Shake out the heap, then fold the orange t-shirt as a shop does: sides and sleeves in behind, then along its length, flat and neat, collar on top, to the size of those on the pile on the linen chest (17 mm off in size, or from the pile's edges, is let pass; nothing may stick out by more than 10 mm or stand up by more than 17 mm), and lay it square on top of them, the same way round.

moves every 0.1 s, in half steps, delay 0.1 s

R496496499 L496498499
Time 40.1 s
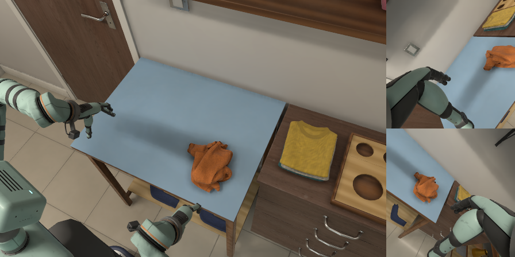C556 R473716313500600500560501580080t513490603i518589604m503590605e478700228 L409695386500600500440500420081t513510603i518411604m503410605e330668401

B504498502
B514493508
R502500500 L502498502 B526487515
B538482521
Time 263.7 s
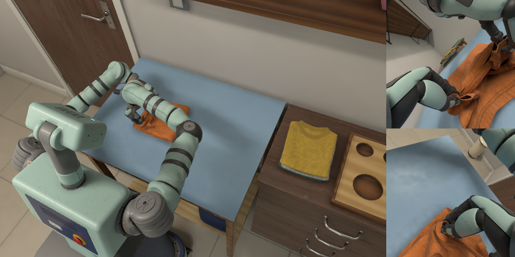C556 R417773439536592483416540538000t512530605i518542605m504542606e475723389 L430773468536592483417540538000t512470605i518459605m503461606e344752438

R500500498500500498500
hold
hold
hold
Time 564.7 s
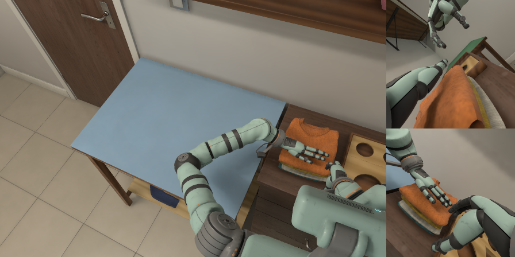C556 R584744354491598519536486592063t513501605i518577605m503577605e654703314 L575765383544588483418547531025t546413562i523379582m504371586e472743369

L501508496
L501508496
L500508498
L500508498e504500501
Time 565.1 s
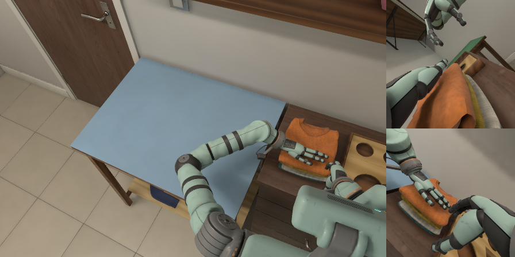C556 R584744354491598519536486592063t513501605i518577605m503577605e654703314 L575768382544588483418547531025t546413562i523379582m504371586e472744369

L500508498
L500508498
L501508496
L500508498
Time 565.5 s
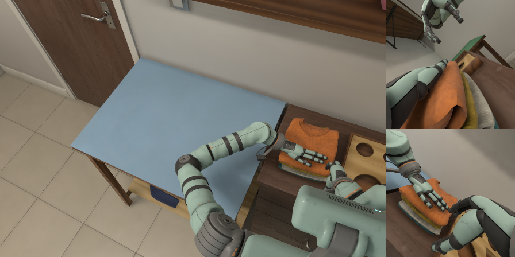C556 R584744354491598519536486592063t513501605i518577605m503577605e654703314 L575770383544588483418547531025t546413562i523379582m504371586e472744369

L500508498
L500506498
L500508498
L500508498
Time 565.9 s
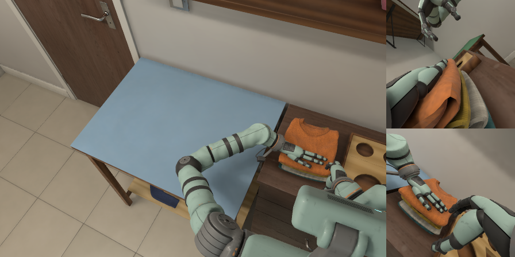C556 R584744354491598519536486592063t513501605i518577605m503577605e654703314 L575772383544588483418547531025t546413562i523379582m504371586e472746368

L500506498
L500504498
L501502496t501500500
hold
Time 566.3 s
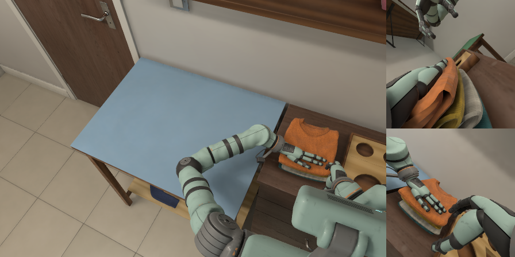C556 R584744354491598519536486592063t513501605i518577605m503577605e654703314 L575775383544588483418547531025t546413562i523379582m504371586e472747368

L500498498
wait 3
L500498498t499500500
L500502498
L501504496
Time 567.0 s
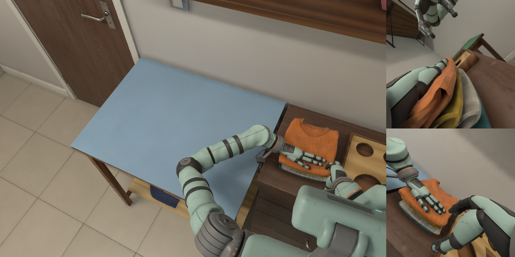C556 R584744354491598519536486592063t513501605i518577605m503577605e654703314 L575775383544588483418547531025t547413562i523379582m504371586e472747367

L499504496
L498504498i500500499
L500504498502500500500
hold
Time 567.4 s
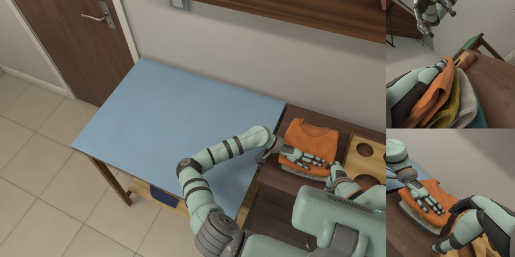C556 R584744354491598519536486592063t513501605i518577605m503577605e654703314 L575776382544588483418547531025t546413562i523379581m504371586e472748367

hold
Lt501500500
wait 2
L500490498
L500480498i499501501
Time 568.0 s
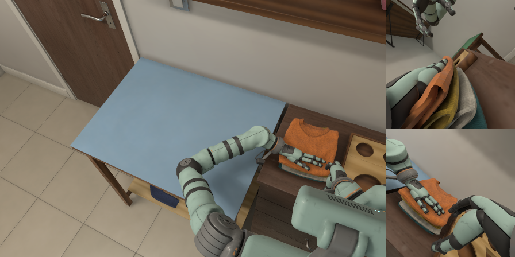C556 R584744354491598519536486592063t513501605i518577605m503577605e654703314 L575776382544588483418547531025t547413562i523379580m504371586e472748367

L500468498500498500500i500501501
L500460498i500500501
R499496496 L494452497500496502500
L488448502502492502500
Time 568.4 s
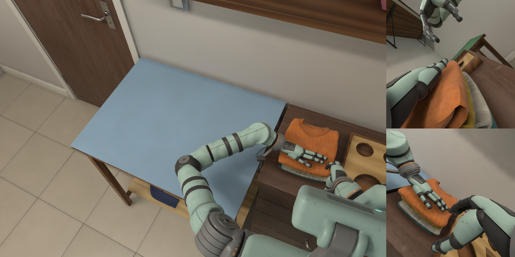C556 R584744354491598519536486592063t513501605i518577605m503577605e654703314 L575769383544588484417547530025t547413562i522379581m504371586e471745368

L479448509502490502500
L470452514500488502500i500500499
L466460514500482502500i500501500
L464470513499476504500e457460492
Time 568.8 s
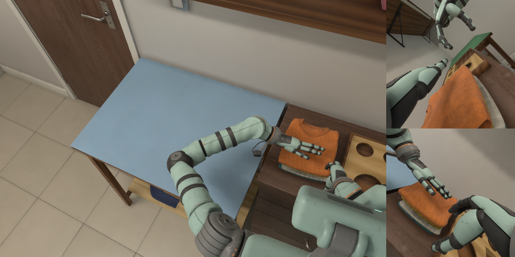C556 R584744354491598519536486592063t513501605i518577605m503577605e654703314 L568758386544589490413545521025t547413562i522380581m504371586e463735368

L460478515501472506500
L458480515501472506500i500499500
L456482514499470504500
L454484514499470504500
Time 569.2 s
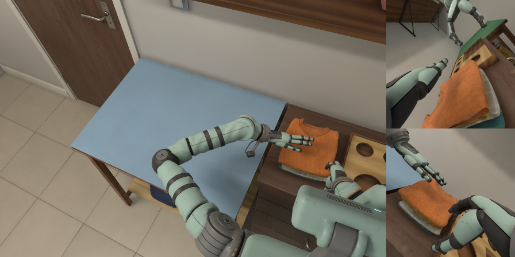C556 R584743354491598519536486592063t513501605i518577605m503577605e654703314 L560755389541591498409541504025t547413562i522379581m504371586e455728366

L452486514499470506500
L454488514499470506500
L456488512499470506500
L456486510497472504500
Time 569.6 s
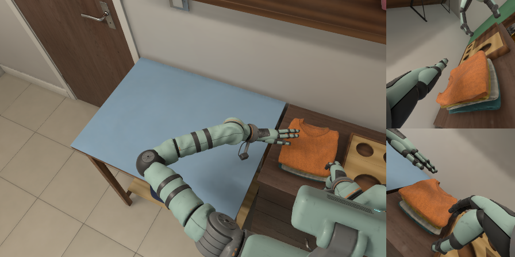C556 R584743354491598519536486592063t513501605i518577605m503577605e654703314 L548752394537593508410538479025t547413562i522379581m504371586e444714358

L457488508496472503500
L457490506494470503500
L459488505492472501500
L461490503490474501500
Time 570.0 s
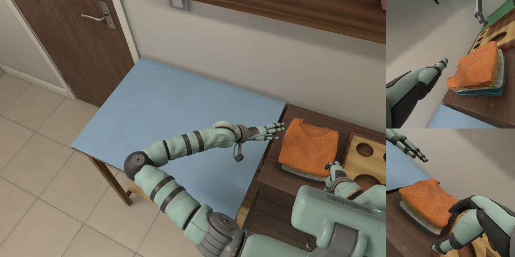C556 R584743354491598519536486592063t513501605i518577605m503577605e654703314 L538750396533594511416535458025t547413562i522379581m504371586e438705351

L464492501492476503500
L470494500494478503500
L478494499496482501500
L482494500496488499500
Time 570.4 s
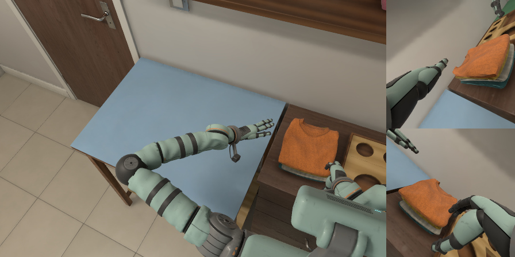C556 R584743354491598519536486592063t513501605i518577605m503577605e654703314 L532749397531595511423531444025t547413562i522379581m504371586e436700347

L490496499498494500500
hold
hold
hold
B493500500
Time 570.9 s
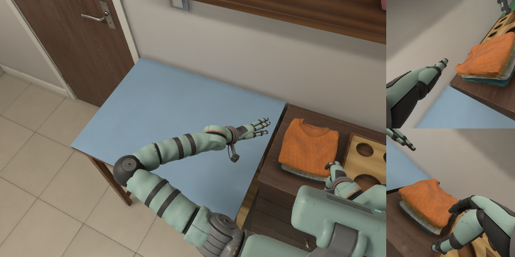C556 R584744354491598519536486592063t513501605i518577605m503577605e654703314 L530749397530595511426531440025t547413562i522379581m504371586e435698345

B480500500
B466500500
B455500500
B447500499
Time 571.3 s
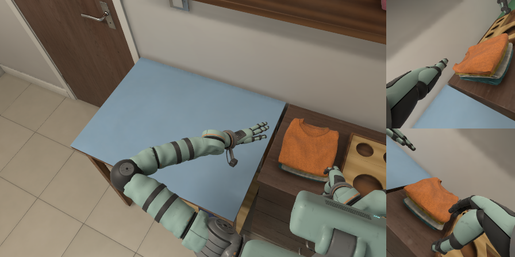C556 R580744345491598518536486592063t513501605i518577605m503577605e648702302 L526749388530595511426530440025t547413562i522379581m504371586e430697332

B442500499
B440500500
B442500500
B447500500
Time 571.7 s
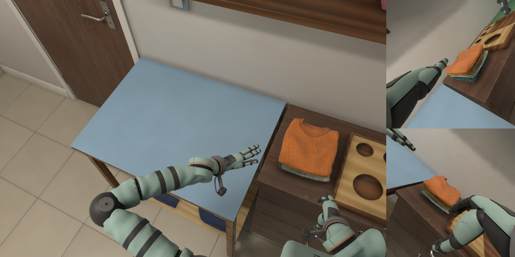C556 R570743320491598519536486592063t513501605i518577605m503577605e638703278 L515749363531595511426531441025t547413562i522379581m504371586e420698309

B455500500
B467500500
B480500499
hold
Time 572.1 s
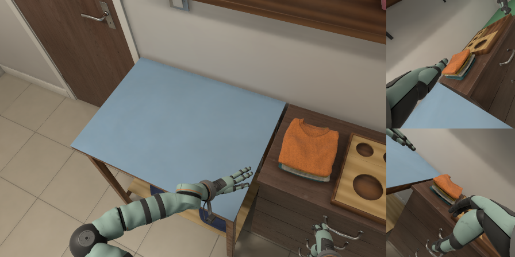C556 R563743304491598519536485592063t513501605i518577605m503577605e633703265 L508749347531595511426531441025t547413562i522379581m504371586e414699297

hold
hold
hold
hold
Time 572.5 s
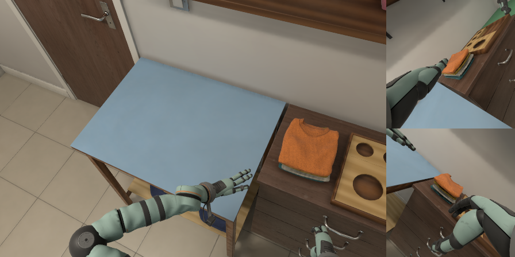C556 R563744304491598518537486592063t513501605i518577605m503577605e632703263 L509750348530595510425530441025t547413562i522379581m504371586e414699296

hold
hold
hold
hold
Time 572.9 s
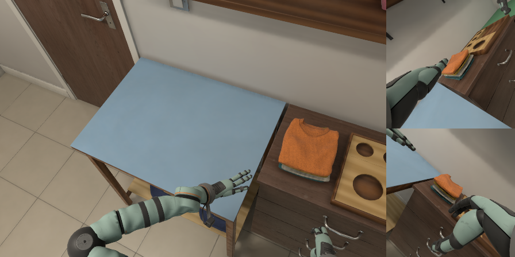C556 R563743303491598519536486592063t513501605i518577605m503577605e632703263 L508749346531595511425531441025t547413562i522379581m504371586e414698295

hold
Li500499499
Lt512510506i499504505m500503503
Lt519533520i497515514m500511510
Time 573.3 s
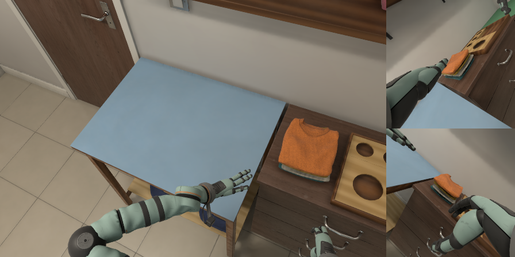C556 R563743303491598519537486592063t513501605i518577605m503577605e632703263 L508749347530595511425531441025t547413562i522379581m504371586e414698295

Lt508558535i496525520m500525516
Lt476574537i497525517m500529515
Lt451570523i498518510m500527509
Lt456545509
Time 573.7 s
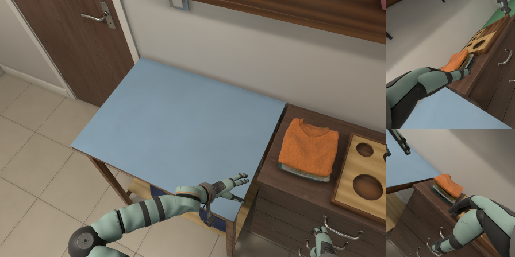C556 R563744303491598519537486592063t513501605i518577605m503577605e632703263 L508749347530595511425531441054t559464595i519401600m504394601e414698295

Lt474524498
Lt489509498
hold
hold
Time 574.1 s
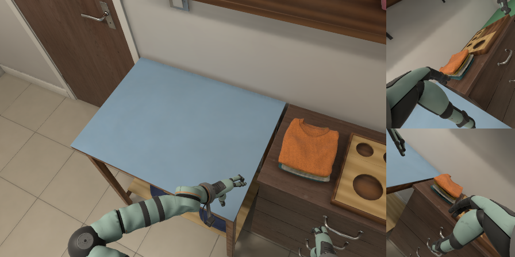C556 R563743303491598519537486592063t513501605i518577605m503577605e632703263 L508749347530595511425531441081t514510604i518410604m504410605e414698295

Lt499500500
hold
hold
hold
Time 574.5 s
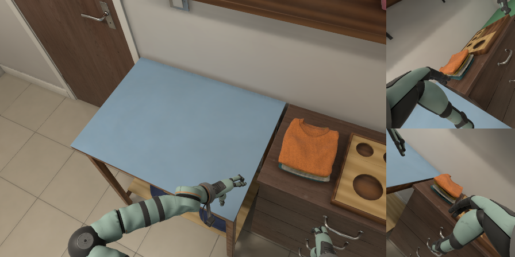C556 R563743303491598519537486592063t513501605i518577605m503577605e632703263 L508749347530595511425531441081t513510603i518410604m504410605e414698295

hold
hold
hold
hold
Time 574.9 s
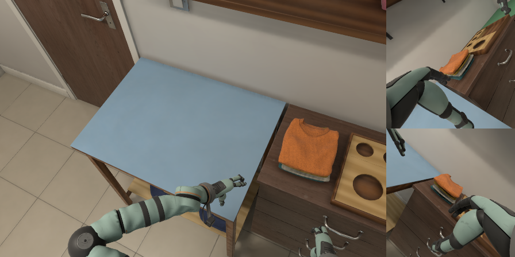C556 R563743303491598519537486592063t513501605i518577605m503577605e632703263 L508749347530595511425531441081t513510603i518410604m504410605e414698295

done
